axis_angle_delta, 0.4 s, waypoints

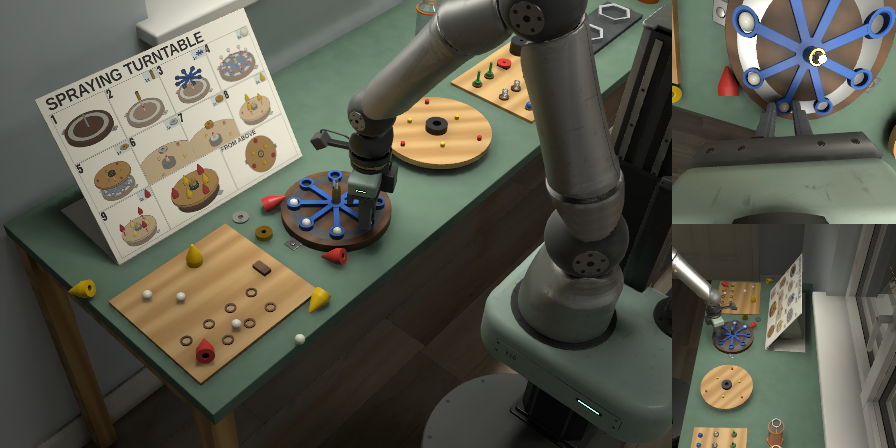R 115 -350 41, 0 0 -100, -89 -46 0, 23. Camera 882 282 978, -53 -49 -69, -68 73 1

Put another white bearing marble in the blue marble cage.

position: 4.7 1.3 2.7; rotation: -0.30 0.74 -0.60 0.1; gripper: 3.4
